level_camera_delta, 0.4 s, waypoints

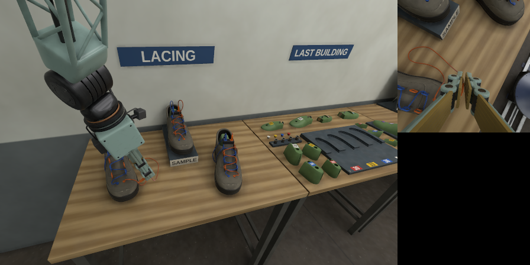R -156 450 417, 21 96 20, 61 3 -80, 5. Camera 585, 2 56 83, 100 -3 0

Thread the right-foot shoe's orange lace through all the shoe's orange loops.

R442490527507556488495
